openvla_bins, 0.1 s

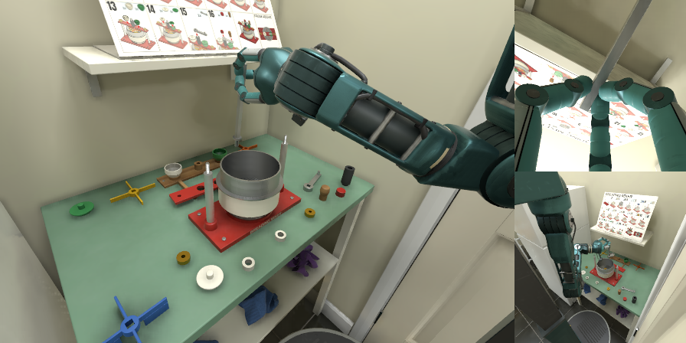R -31 -196 491, -63 -31 71, -77 30 -56, 4, tips 0 -17 153, 6 4 149, -5 3 150. Base. Camera 1237, 6 -84 -53

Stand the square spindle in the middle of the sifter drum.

133 137 126 127 130 127 25 128 128 128 128 128 128 128 128 128 128 128 128
